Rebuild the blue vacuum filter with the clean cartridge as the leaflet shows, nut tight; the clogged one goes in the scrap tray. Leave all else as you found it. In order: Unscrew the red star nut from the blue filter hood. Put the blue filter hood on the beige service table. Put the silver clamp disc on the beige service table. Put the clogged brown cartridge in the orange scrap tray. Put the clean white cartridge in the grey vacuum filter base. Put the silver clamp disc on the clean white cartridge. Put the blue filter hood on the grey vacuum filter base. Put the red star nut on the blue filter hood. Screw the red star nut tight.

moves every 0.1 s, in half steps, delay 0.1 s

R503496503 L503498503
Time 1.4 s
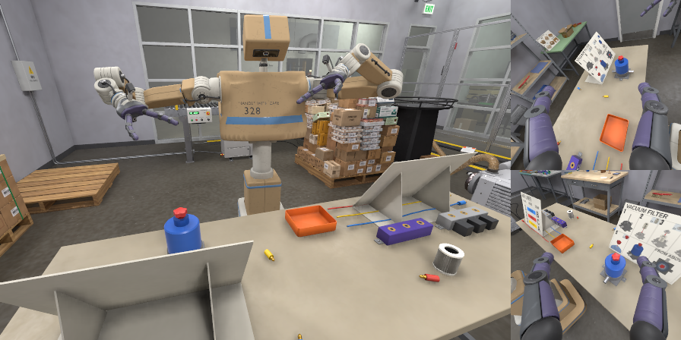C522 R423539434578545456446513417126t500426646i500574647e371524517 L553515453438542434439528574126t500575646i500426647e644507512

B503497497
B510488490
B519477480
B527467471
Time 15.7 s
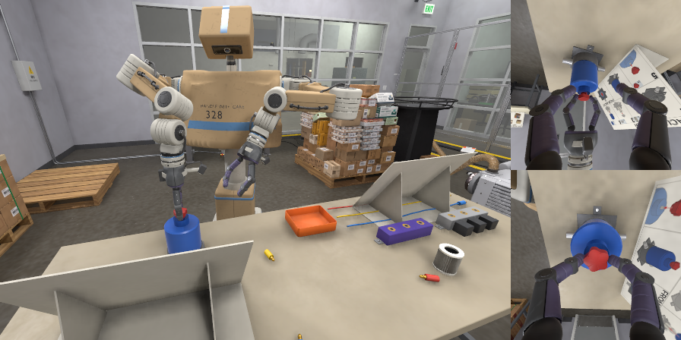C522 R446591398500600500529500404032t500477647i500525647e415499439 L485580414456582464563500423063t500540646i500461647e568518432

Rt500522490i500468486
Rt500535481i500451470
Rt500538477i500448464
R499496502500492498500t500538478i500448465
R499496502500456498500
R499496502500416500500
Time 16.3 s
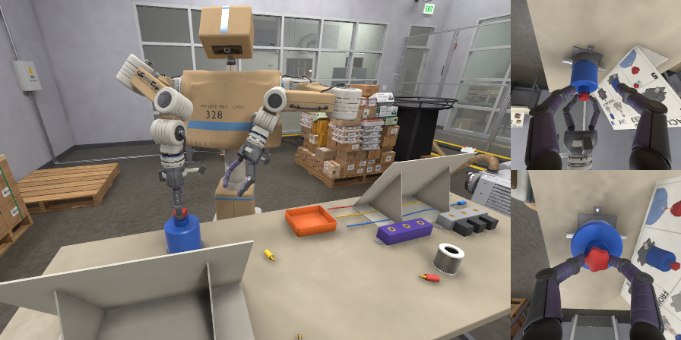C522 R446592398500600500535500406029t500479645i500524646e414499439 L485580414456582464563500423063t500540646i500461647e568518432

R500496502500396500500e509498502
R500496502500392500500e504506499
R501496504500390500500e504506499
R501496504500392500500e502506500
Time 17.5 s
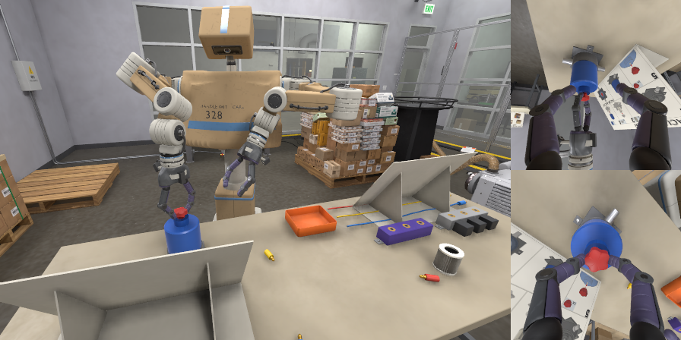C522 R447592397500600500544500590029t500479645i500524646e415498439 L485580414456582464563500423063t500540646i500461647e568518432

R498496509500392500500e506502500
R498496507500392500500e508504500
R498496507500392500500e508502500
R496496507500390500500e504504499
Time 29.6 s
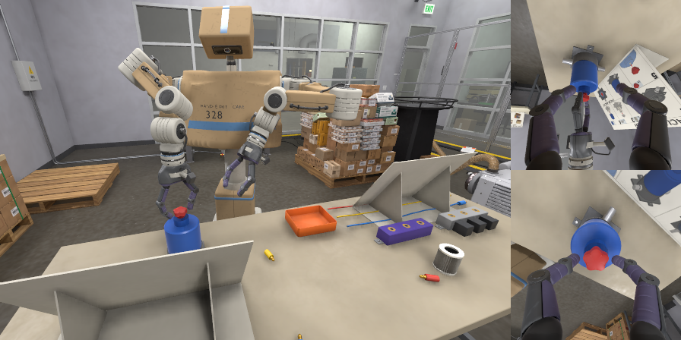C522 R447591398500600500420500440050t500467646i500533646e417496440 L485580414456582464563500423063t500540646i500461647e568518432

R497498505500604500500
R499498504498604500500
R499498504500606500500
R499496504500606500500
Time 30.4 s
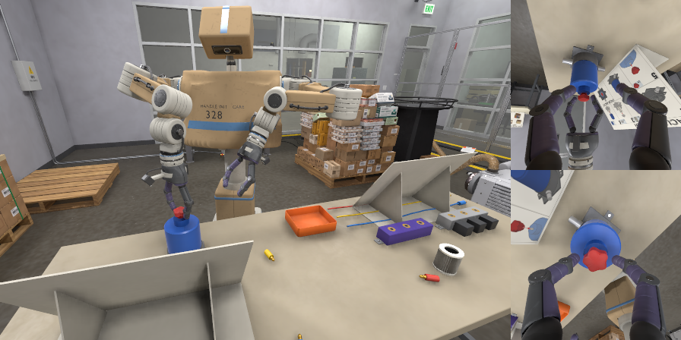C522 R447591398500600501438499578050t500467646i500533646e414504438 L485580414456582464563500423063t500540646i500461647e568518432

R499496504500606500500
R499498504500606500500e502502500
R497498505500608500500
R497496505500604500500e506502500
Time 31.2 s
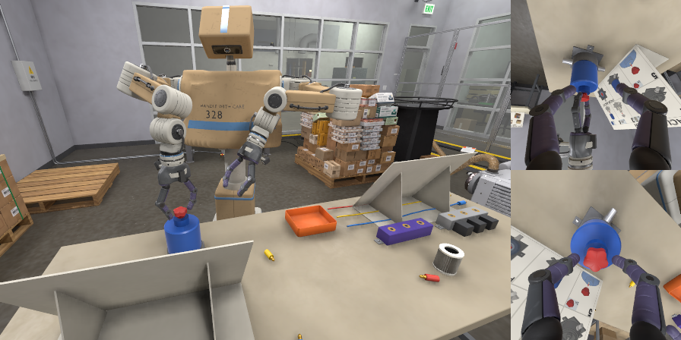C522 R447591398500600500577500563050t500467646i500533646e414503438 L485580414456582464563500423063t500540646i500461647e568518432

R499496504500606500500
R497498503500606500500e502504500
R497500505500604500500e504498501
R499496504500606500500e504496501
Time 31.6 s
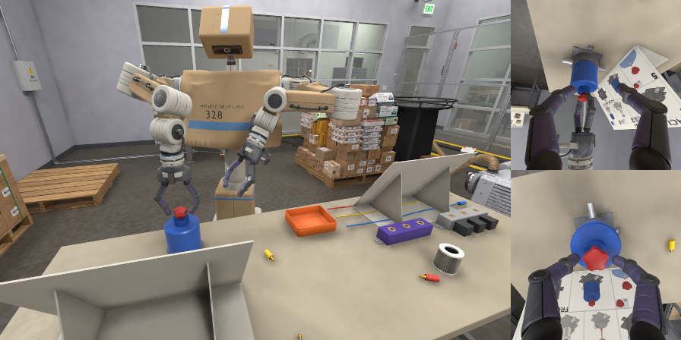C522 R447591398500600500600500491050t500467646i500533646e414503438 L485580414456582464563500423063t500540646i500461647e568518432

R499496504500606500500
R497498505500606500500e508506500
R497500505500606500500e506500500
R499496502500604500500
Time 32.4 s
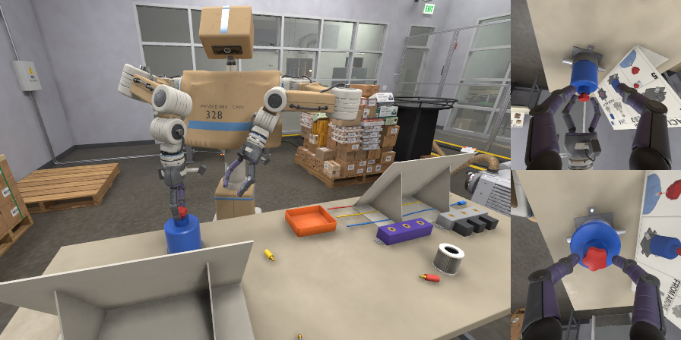C522 R447591398500600500494500400050t500467646i500533646e414506438 L485580414456582464563500423063t500540646i500461647e568518432

hold
hold
hold
Rt500506500i500496501
hold
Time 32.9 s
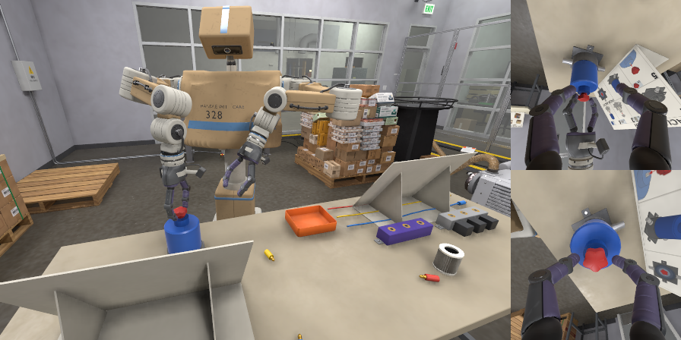C522 R447591398500600500484500401048t500468646i500532646e414506438 L485580414456582464563500423063t500540646i500461647e567518432

Rt500506500
Rt500506500i500495500
Rt500506500i500494500
Rt500501500i500494500
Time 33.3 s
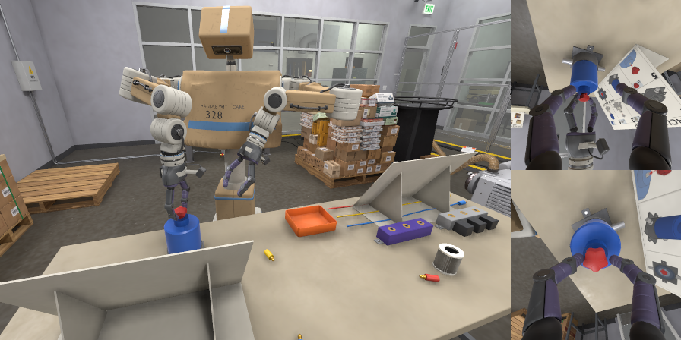C522 R447591398500600500484500401036t500474647i500527647e414506438 L485580414456582464563500423063t500540646i500461647e568518432

Ri500494500
Rt500510497i500489497
R497498505t500527490i500468486
Rt500539480i500453470
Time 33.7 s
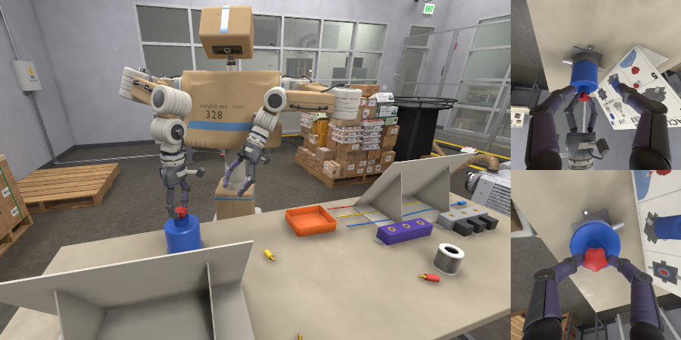C522 R447591398500600500484500401032t500475646i500524647e414506438 L485580414456582464563500423063t500540646i500461647e568518432

R497498505500476500500t500541477i500449465e504490501
R499496502500432500500t500537480i500452469
R499496502500400500500t500533484i500456475
R499496502500388498500t500536481i500452470
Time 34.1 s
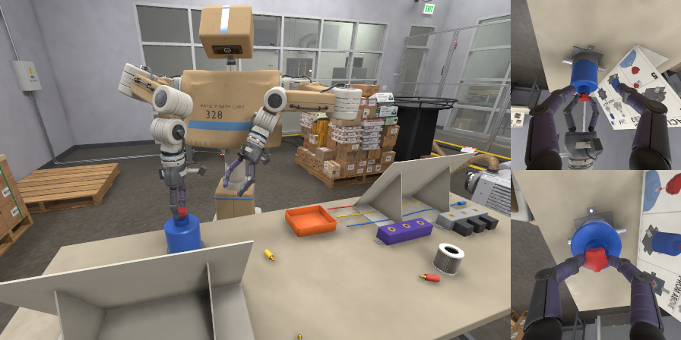C522 R447591398500600500526500403030t500477646i500523646e414504438 L485580414456582464563500423063t500540646i500461647e568518432

R499496502500388498500t500540478i500448465
R499496502500384498500
R499496502498384500500e510476506
R499496502498384500500
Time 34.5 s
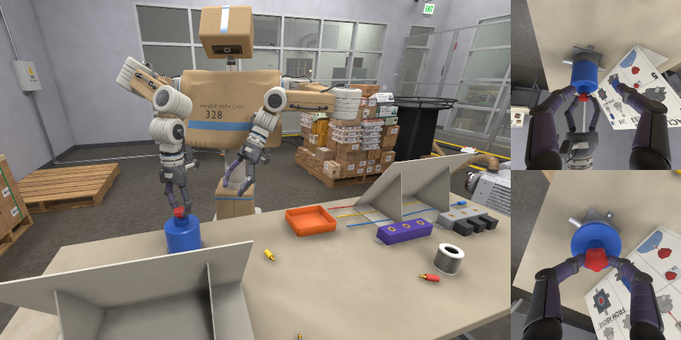C522 R447591398500600500589500454030t500477646i500523646e415499439 L485580414456582464563500423063t500540646i500461647e568518432

R499496502500386500500e511490503
R499496502500386500500e506500500
R499496502500388500500e504506499
R499496504500388500500
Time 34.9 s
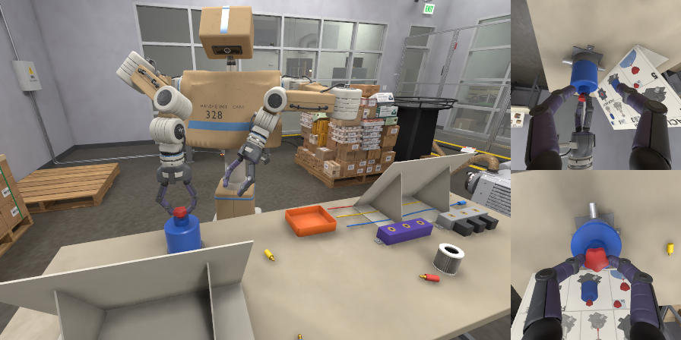C522 R446591398500600500594500535030t500478646i500523646e415498439 L485580414456582464563500423063t500540646i500461647e568518432

R499496504500388500500e506502500
R499494504500386500500e506508499
R499496504500388500500e504506499
R499496504500388500500e508502500
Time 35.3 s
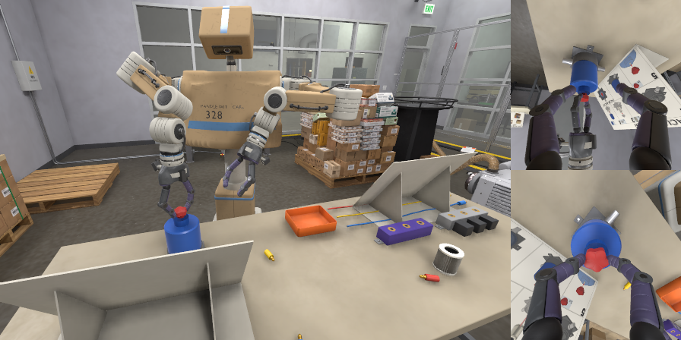C522 R447591398500600500539500592030t500478646i500523646e415497439 L485580414456582464563500423063t500540646i500461647e568518432

R499494504500386500500e506502500
R499496504500388500500e506502500
R499496504500386500500e502506500
R499496504500384500500
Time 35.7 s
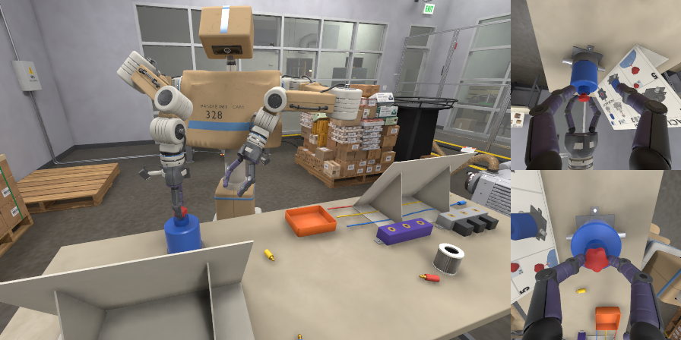C522 R447591398500600500457500590030t500478646i500523646e416497439 L485580414456582464563500423063t500540646i500461647e568518432

R497496505500388500500e506500500
R497494505500388500500e502504500
R497496505500386500500e502504500
R497496505500386500500e504506499
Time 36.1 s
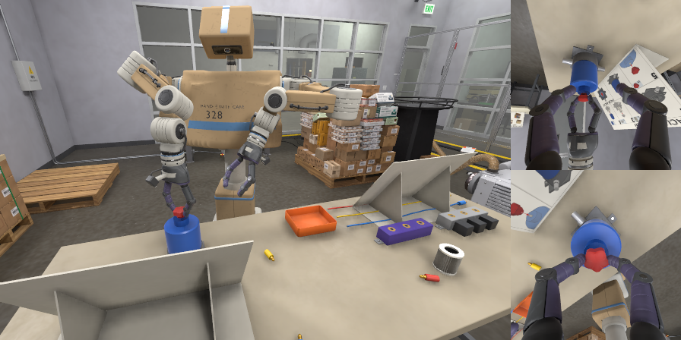C522 R447591398500600500405500531030t500477646i500523646e416497439 L485580414456582464563500423063t500540646i500461647e568518432

R497494505500386500500
R497496503500388500500e506500500
R497496503500388500500
R497496503500390500500
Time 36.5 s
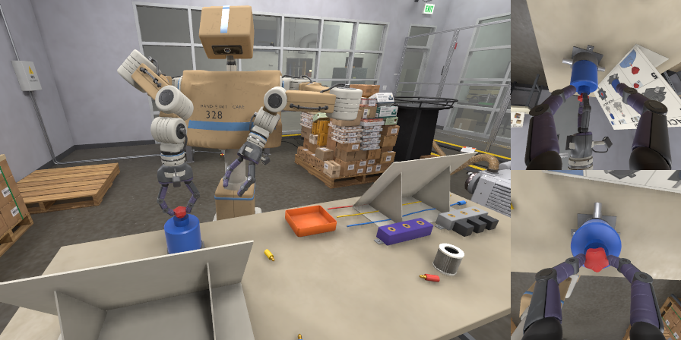C522 R447591398500600500414500450030t500477646i500523646e416496440 L485580414456582464563500423063t500540646i500461647e568518432

R497496503500412500500
R497494503500454500500
hold
hold
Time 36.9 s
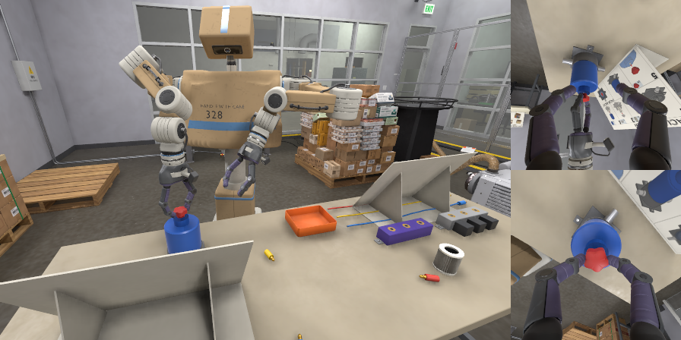C522 R447591398499600500440500420030t500477646i500523646e418493441 L485580414456582464563500423063t500540646i500461647e568518432

Rt500531485i500457476
Rt500511496i500484495
Rt500499500i500501500
Rt500497500i500503500
Rt500496500i500505500
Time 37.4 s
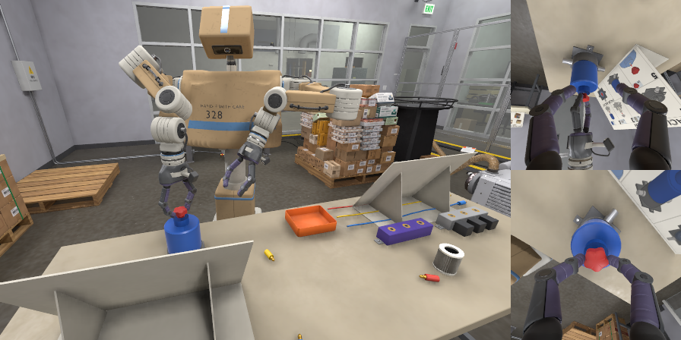C522 R447590398499600500440500420033t500475646i500525647e417493441 L485580414456582464563500423063t500540646i500461647e568518432

Rt500492500i500509500
Rt500491500i500507500
Rt500495500i500504500
Rt500499500
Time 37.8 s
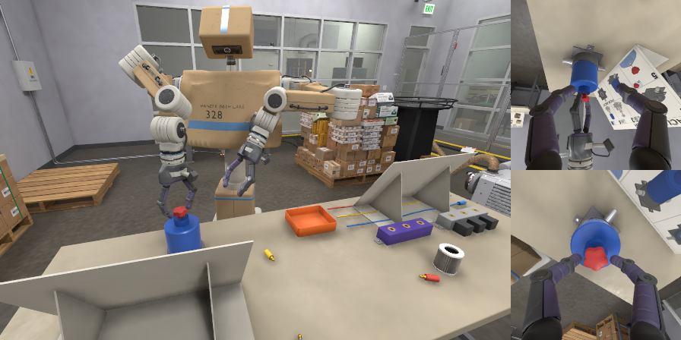C522 R446590398499600500440500420049t500467646i500532647e417493441 L485580414456582464563500423063t500540646i500461647e568518432

hold
R499498504500508500500
R499498502500546500500
R499498502500586500500
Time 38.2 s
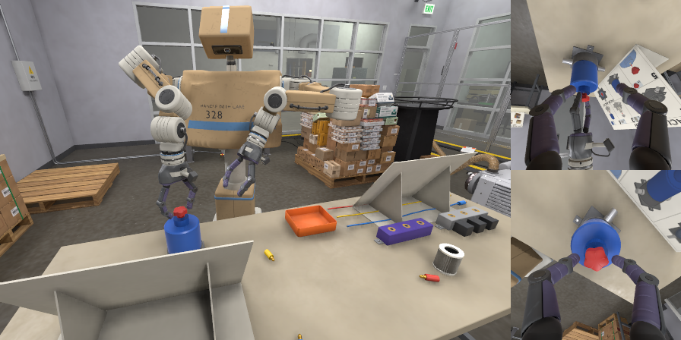C522 R447590398499600500429500429049t500467646i500532647e417494440 L485580414456582464563500423063t500540646i500461647e568518432

R499498504500606500500
R497498505500614500500
R497498505500614500500
R499498502500612500500
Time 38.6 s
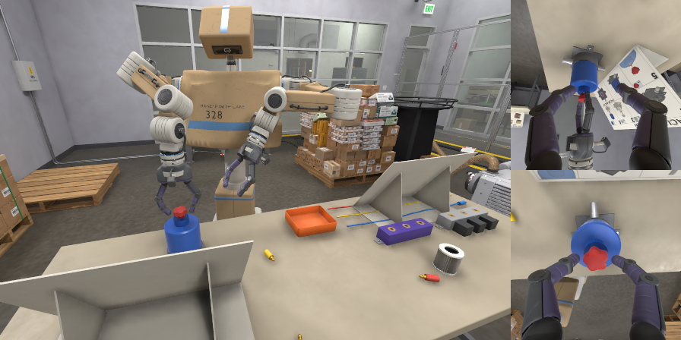C522 R447590398500600500400500501049t500467646i500532647e415499439 L485580414456582464563500423063t500540646i500461647e568518432

R499498504500612500500
R499498504500612502500
R497498505500612502500
R499498504498610500500e504510499
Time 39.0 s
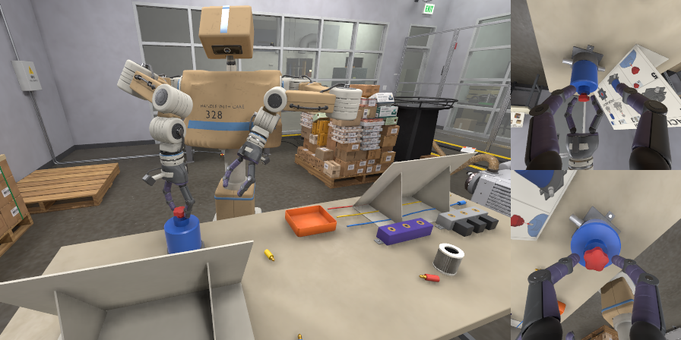C522 R447590398500600501433499574049t500467646i500532647e414503438 L485580414456582464563500423063t500540646i500461647e568518432

R499498504500614500500e504496501
R499496504500614500500
R499498504500610500500e508506500
R497498505500612500500e506502500
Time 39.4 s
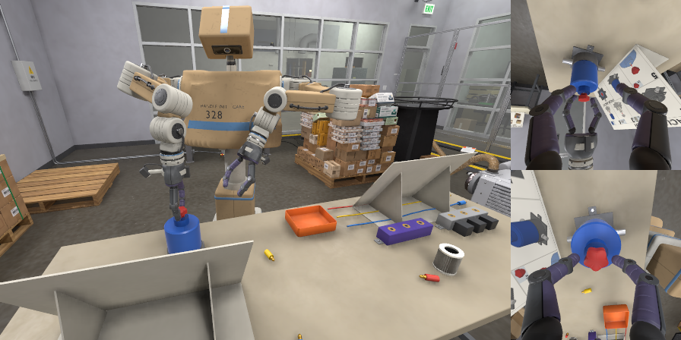C522 R447590398500600500510500600049t500467646i500532647e414503438 L485580414456582464563500423063t500540646i500461647e568518432

R497498505500612500500e506502500
R497498505500614500500e506502500
R499498504500612500500e506500500
R499496504500612500500
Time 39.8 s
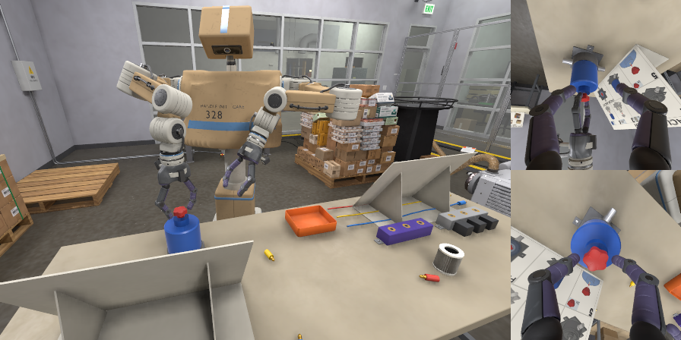C522 R447590398500600500579500561049t500467646i500532647e414503438 L485580414456582464563500423063t500540646i500461647e568518432

R499496504500614500500e502504500
R497498503500612500500e506500500
R497498503500612500500e506500500
R499498504500610500500e502504500
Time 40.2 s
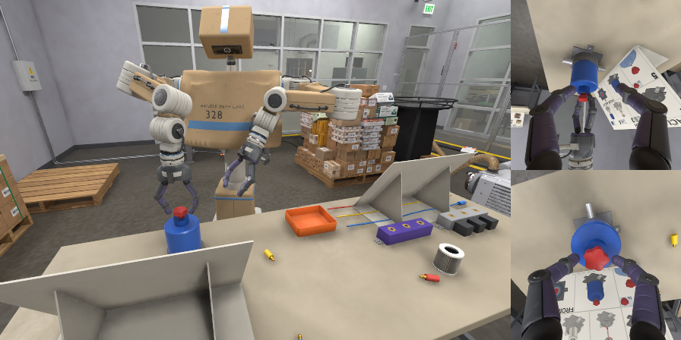C522 R447590398500600500599500483049t500467646i500532647e414503438 L485580414456582464563500423063t500540646i500461647e568518432

R499498504500612500500e502504500
R499498504500614500500e508506500
R499498504500614500500e506500500
R499498504500612500500
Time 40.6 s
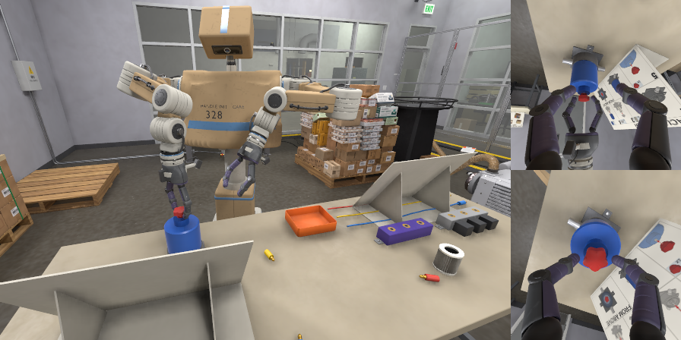C522 R447590398500600500554500416049t500467646i500532647e414503438 L485580414456582464563500423063t500540646i500461647e568518432

R497496505500612500500e502504500
R497498505500604500500
R499496502500566500500
R499498504500524500500
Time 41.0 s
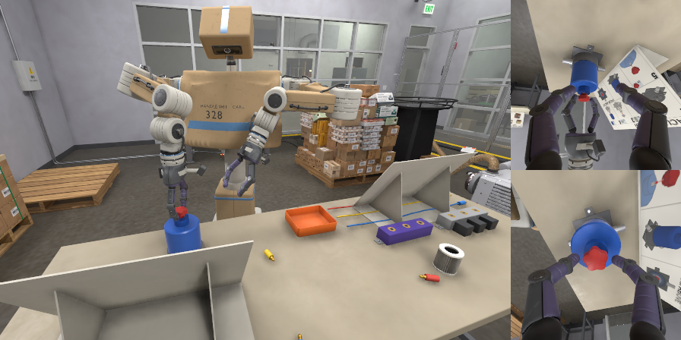C522 R447590398500600500488500401049t500467646i500532647e414505438 L485580414456582464563500423063t500540646i500461647e568518432

hold
hold
Rt500505500i500495500
hold
Rt500505500i500495500
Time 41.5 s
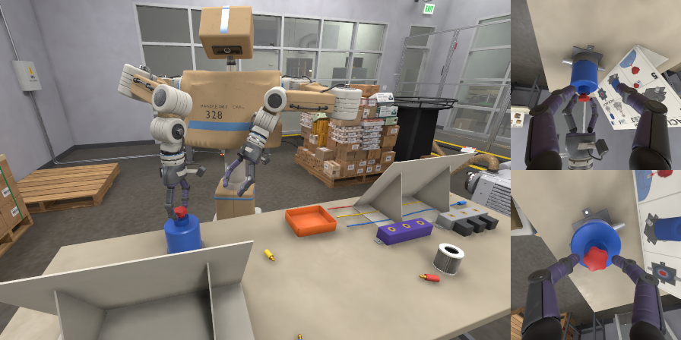C522 R447590398500600500487500401046t500469646i500531647e414505438 L485580414456582464563500423063t500540646i500461647e567518432

Rt500505500i500495500
Rt500505500i500495500
Rt500505500i500495500
Rt500501500i500495500
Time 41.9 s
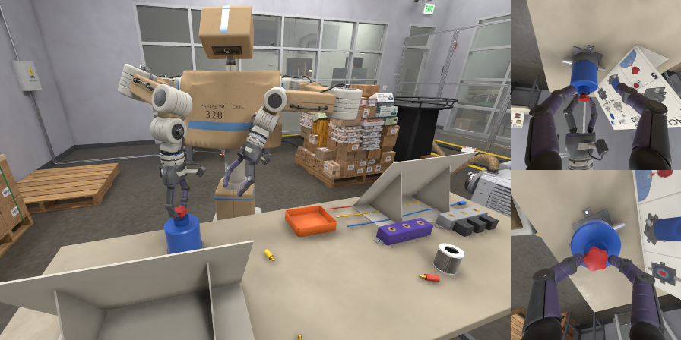C522 R447590398500600500487500401034t500475646i500525647e414505438 L485580414456582464563500423063t500540646i500461647e568518432

Rt500508498i500489497
Rt500523491i500468486
Rt500536481i500452470
R499496504500492500500t500539478i500449465
R499496502500454500500t500539478i500449465
R499496502498412499500
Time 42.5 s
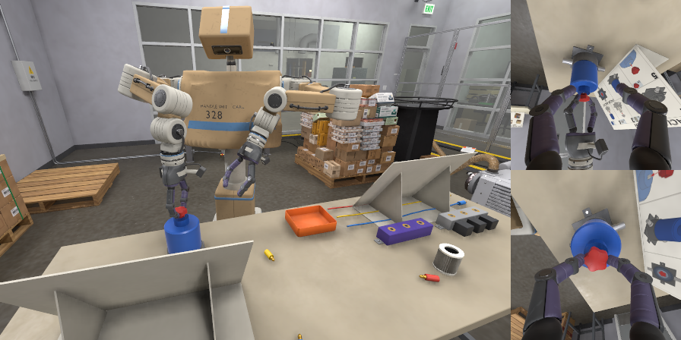C522 R447591398500600500493500400029t500477645i500523646e414504438 L485580414456582464563500423063t500540646i500461647e568518432

R499494502498392499500
R499496502500386500500e512474505
R499496502500386500500
R499494502500386500500
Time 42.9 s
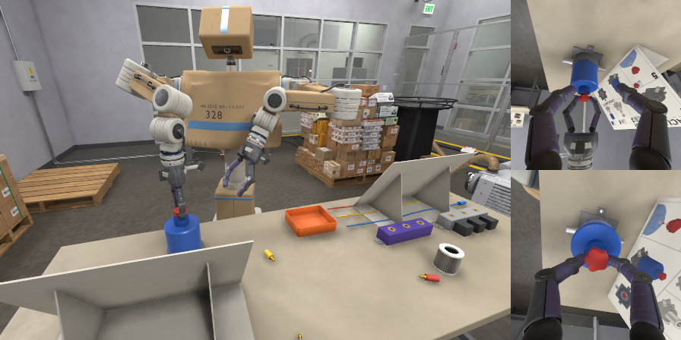C522 R447591398500600500565500424029t500478645i500523646e414499439 L485580414456582464563500423063t500540646i500461647e568518432

R499494502500388500500
R499496502500388500500e509496502
R499494502500388500500e504506499
R499494502500386500500
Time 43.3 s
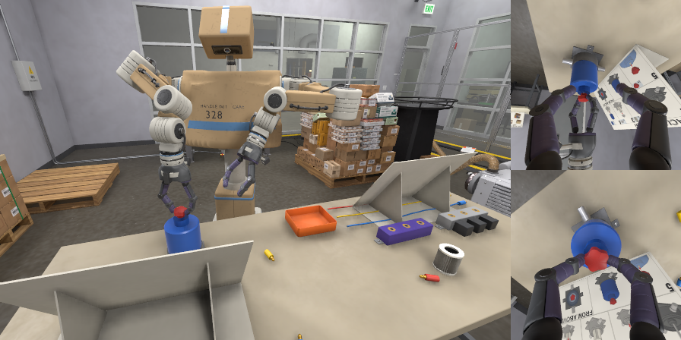C522 R447590398500600500600500497029t500478645i500523646e415497439 L485580414456582464563500423063t500540646i500461647e568518432

R499496504500386500500e506502500
R499496504500388500500e504508499
R499494504500388500500
R499494504500386500500e506502500
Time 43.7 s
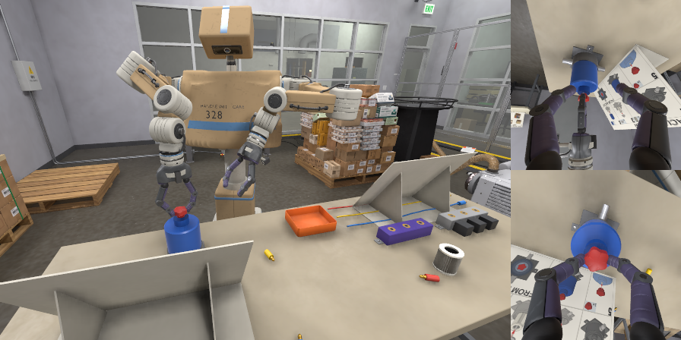C522 R447590398500600501570499571029t500478645i500523646e416497439 L485580414456582464563500423063t500540646i500461647e568518432

R499496504498384500500e504506499
R499496504500386500500e502506500
R499494504500386500500e506502500
R499496504500388500500e506502500
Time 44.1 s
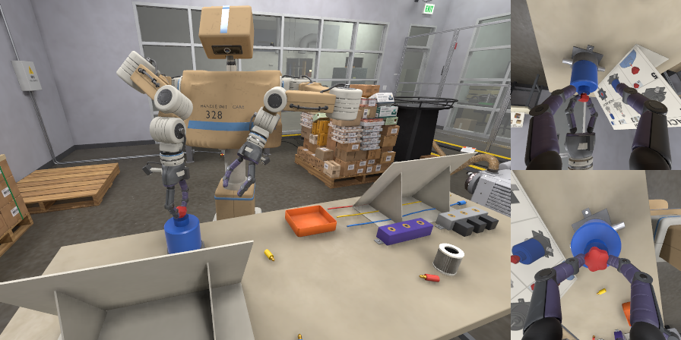C522 R447590398500600501494499600029t500478645i500523646e416497439 L485580414456582464563500423063t500540646i500461647e567518432

R499496504500388500500e502506500
R497494505500386500500
R497496505500388498500e502502500
R497496505500388498500e501508498
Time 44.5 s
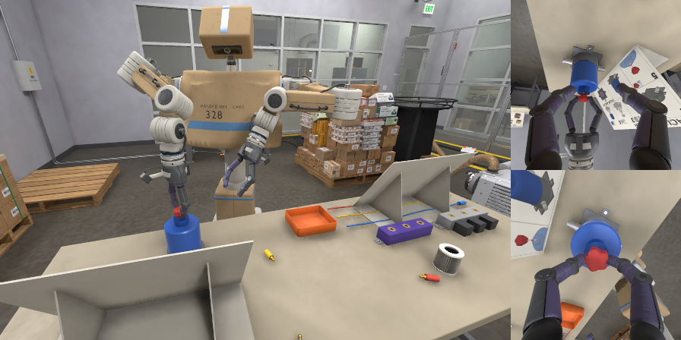C522 R447590398499600501422499562029t500478645i500523646e416497439 L485580414456582464563500423063t500540646i500461647e567518432

R497494505500388500500e504506499
R497494503498384500500e508502500
R497496503500388500500e504500501
R497494503500388498500e506498500
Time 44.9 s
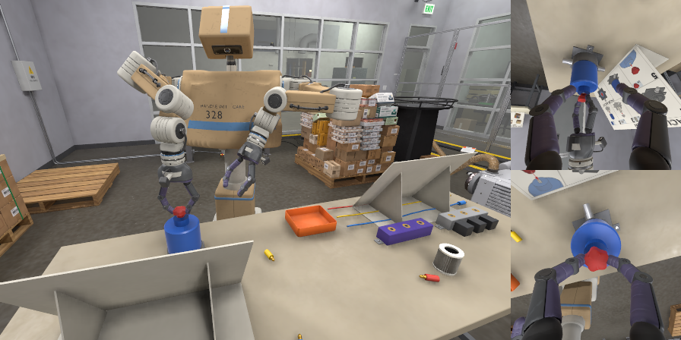C522 R447590398499600500401499485029t500478645i500523646e416497439 L485580414456582464563500423063t500540646i500461647e568518432

R497494503500386498500
R497496503500394500500
R497494503500432500500
R497494503500474500500
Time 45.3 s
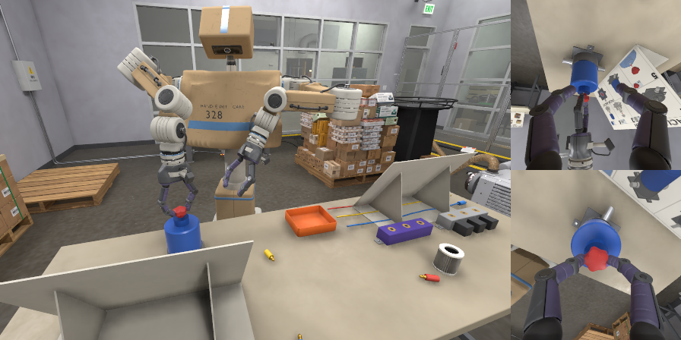C522 R447590398499600500440500420029t500478645i500523646e417494440 L485580414456582464563500423063t500540646i500461647e568518432

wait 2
Rt500530486i500458476
Rt500511497i500484495
Rt500499500i500501500
Rt500497500i500503500
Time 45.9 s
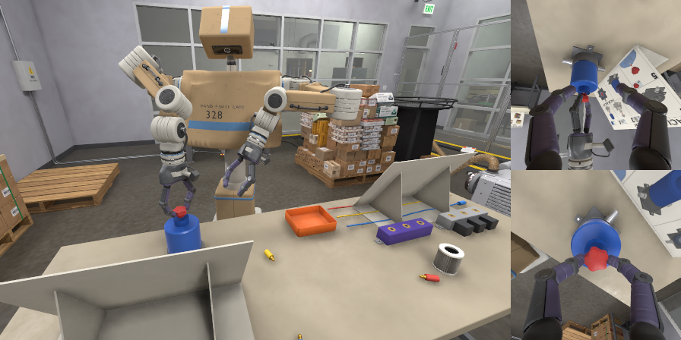C522 R447590398499600500444500417031t500476646i500524646e417494440 L485580414456582464563500423063t500540646i500461647e568518432

Rt500496500i500505500
Rt500492500i500509500
Rt500491500i500507500
Rt500495500
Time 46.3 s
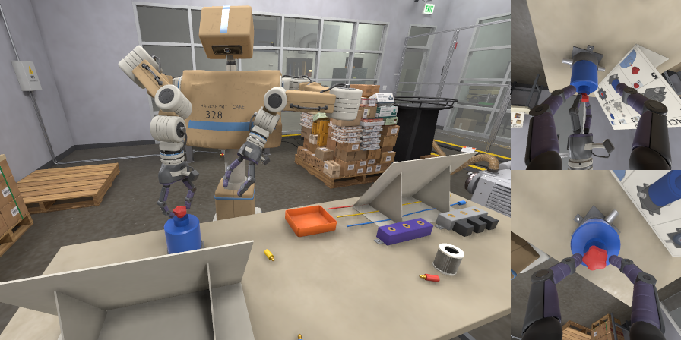C522 R446590398499600500444500417046t500468646i500531646e417493440 L485580414456582464563500423063t500540646i500461647e568518432

hold
hold
R499498504500508500500
R499498504500544500500
R499498502500582498500
